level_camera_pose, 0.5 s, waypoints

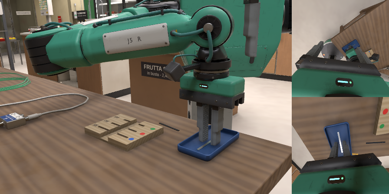R 115 230 486, 0 100 -1, -72 1 70, 16. L 211 50 398, 0 100 0, -100 0 -1, 110. Camera 1098, -1 28 96, 100 4 0
R529557372500600499428501570016 L553512350500600500400500499110

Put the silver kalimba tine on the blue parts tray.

R525540374500600499428501570056
